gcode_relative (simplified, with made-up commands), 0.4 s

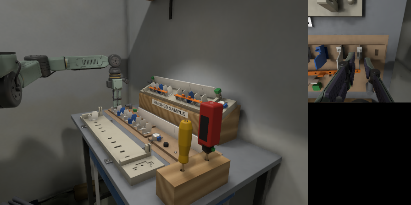R 730 261 54, 0 0 -100, 8 100 0, 20. Base. Camera 276 -690 339, 59 76 -26, 79 -61 1

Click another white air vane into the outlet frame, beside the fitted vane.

G91 G1 X-0.4 Y0.0 Z0.1 A0.0 B0.0 C0.0 S0.0
